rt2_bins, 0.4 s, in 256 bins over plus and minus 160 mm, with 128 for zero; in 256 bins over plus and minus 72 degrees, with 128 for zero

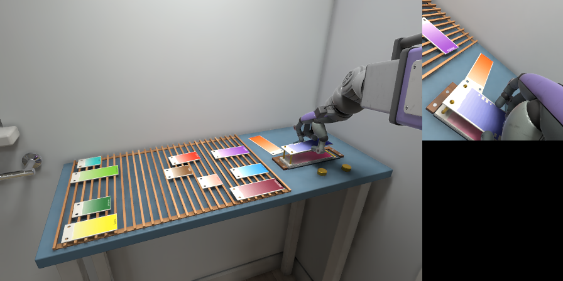R 662 -253 46, 0 2 -100, 100 1 0, 19, tips 17 21 105, 17 75 105, 7 35 82, -9 30 75, -18 31 67. Base. Camera 142 208 396, 84 -29 -45, -33 -95 -1

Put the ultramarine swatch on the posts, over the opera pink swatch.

0 128 127 125 128 128 128 210 128 128 128 128 128 128 128 128 128 128 128 128 128 128 128 128 128 128
